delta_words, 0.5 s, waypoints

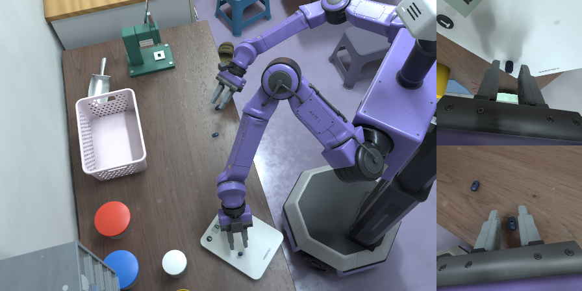R -49 1287 857, -51 62 -60, -77 0 64, 30. L 13 1265 333, 9 83 -55, 99 -1 15, 30. Camera 1322, -3 88 47, 100 4 0

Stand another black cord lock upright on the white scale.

R right 61 up 63 away 10 tipaway 2 cw 28 tipright 4 L left 20 up 28 away 118 tipaway 28 cw 11 tipright 7 open 8
